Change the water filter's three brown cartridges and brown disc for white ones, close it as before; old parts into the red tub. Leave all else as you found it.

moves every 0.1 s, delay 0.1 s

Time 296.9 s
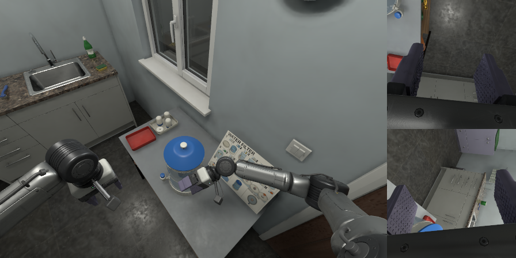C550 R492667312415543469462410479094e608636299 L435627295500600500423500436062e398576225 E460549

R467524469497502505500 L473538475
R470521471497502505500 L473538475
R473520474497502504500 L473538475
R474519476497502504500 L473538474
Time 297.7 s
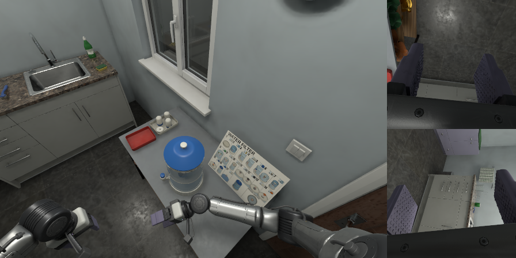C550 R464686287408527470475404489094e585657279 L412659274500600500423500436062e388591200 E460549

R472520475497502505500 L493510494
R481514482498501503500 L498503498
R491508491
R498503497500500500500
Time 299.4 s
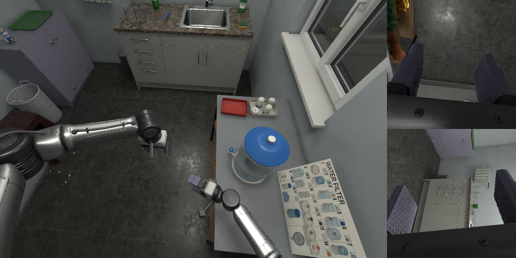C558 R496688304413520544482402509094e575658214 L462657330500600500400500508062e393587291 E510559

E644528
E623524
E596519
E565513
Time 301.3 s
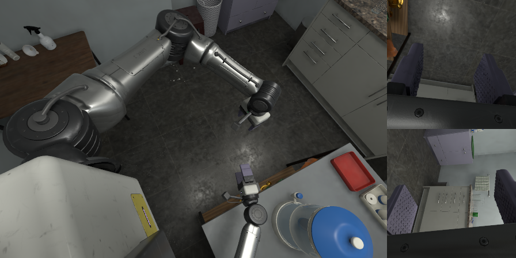C569 R550684275486520597497402519094e522654159 L552653318500600500449500586062e481584352 E560569

B522498547
B525496553
B528495558
B531493563
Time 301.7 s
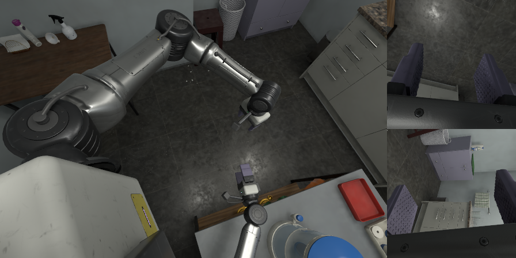C569 R556689281485520597497402519094e529658166 L557658325500600500448500586062e486588358 E560569

B533491567
B536488571
B538485574
B540482577
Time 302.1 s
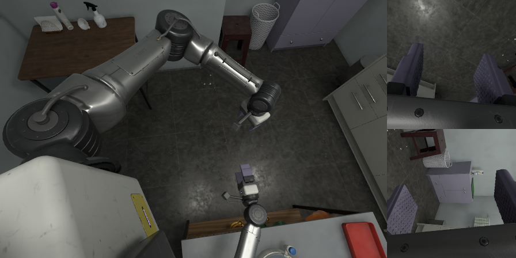C569 R552687278484520597497402519094e526657162 L553656322500600500448500585062e482587355 E560569

B541479580
B542476582
B542472584
B540468585
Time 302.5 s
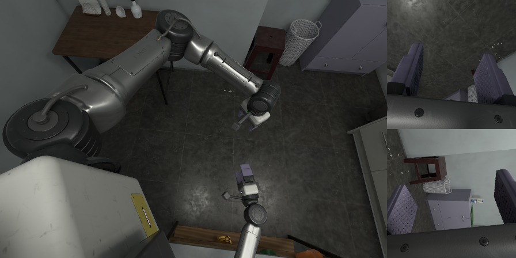C569 R552688277482520596496402519094e529657161 L552656321500600500446500584062e480587352 E560569

B538466585
B537464586
B534461586
B531459585
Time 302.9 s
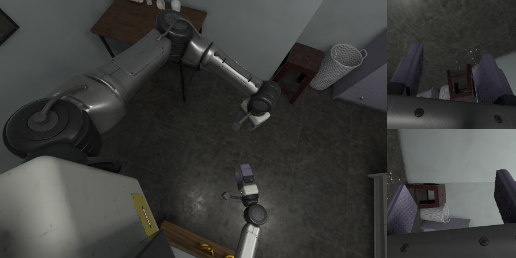C569 R555690280484520597497402519094e529660164 L555659323500600500447500585062e484589356 E560569

B528459584
B524459582
B520459580
B517460577
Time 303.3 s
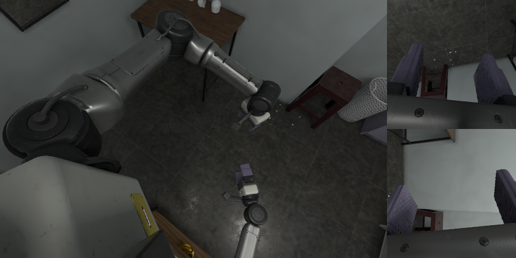C568 R552687278484520597496402519094e526657162 L552656322500600500447500585062e481587354 E560569

B514462573
B510464570
B507467566
B506470563
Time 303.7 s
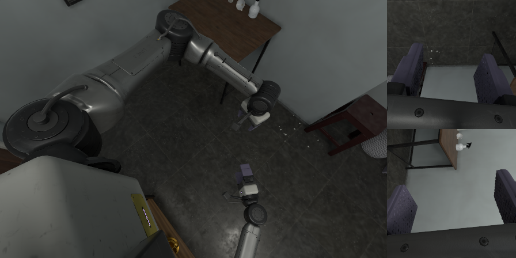C569 R554688277485520597497402519094e526658161 L555657320500600500448500586062e484588354 E560569

B504472558
B502475552
B501478547
B500482542
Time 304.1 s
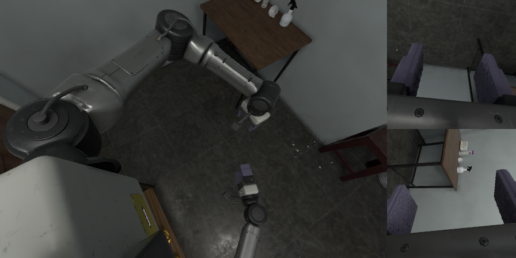C568 R553686279485520597497402520094e525656164 L554655323500600500449500586062e483585357 E560569

B499485536
B499488530
B499490524
B499493517
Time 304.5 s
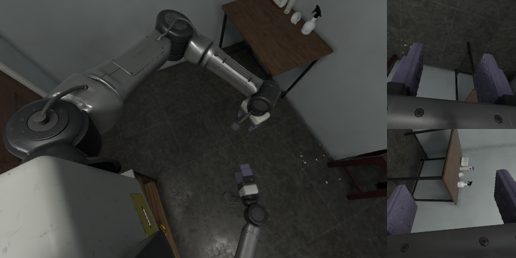C569 R551688278486520597497402520094e523657163 L552657322500600500449500586062e482587356 E560569

L500500500 B500495511
hold
B499499504
B499497508
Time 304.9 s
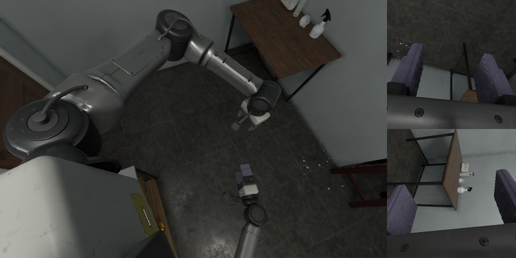C569 R552688278487520597497402520094e522657163 L553657322500600500450500587062e483587356 E560569

B499494515
B499491521
B498488528
B497485534
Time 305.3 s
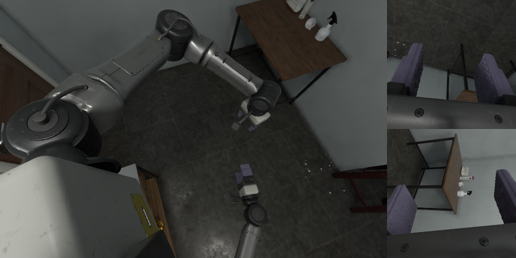C569 R550690272487520597497402520094e520660157 L551659316500600500450500587062e481589351 E560569

B496483540
B495480546
B494477551
B492474556
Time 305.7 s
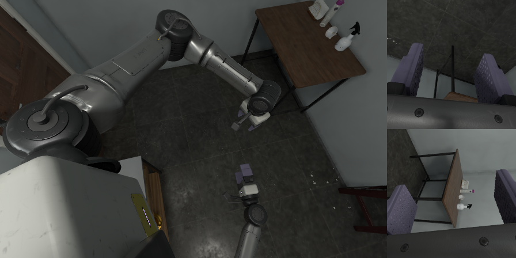C569 R554689276485520597497402519094e526659160 L556658319500600500449500586062e485588353 E560569

B489471561
B487468566
B485466569
B481465572
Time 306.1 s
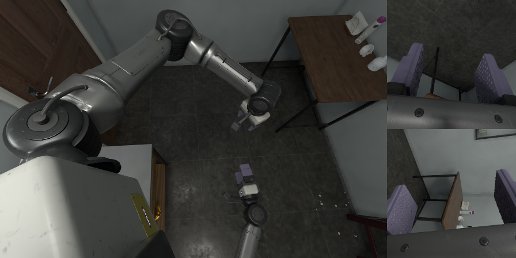C569 R551689278485520597497402519094e524658162 L552657321500600500448500586062e481588354 E560569

B477463576
B474462580
B471462581
B468462583
